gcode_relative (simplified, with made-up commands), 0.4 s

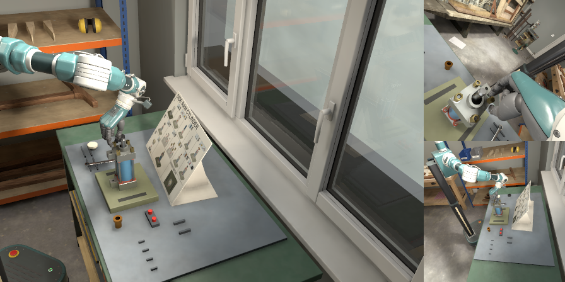R 250 -446 1007, -4 3 -100, -94 33 5, 6, tips 9 33 125, 23 62 126, 6 45 69, -10 42 62, -21 41 56. Base. Camera -837 -1258 1920, 77 30 -56, 40 -92 6

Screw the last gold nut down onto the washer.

G91 G1 X0.0 Y0.0 Z0.0 A0.0 B0.0 C0.0 S0.1
M100 (thumb) 9.6 13.2 -2.0
M100 (index) -4.0 -13.4 -3.0
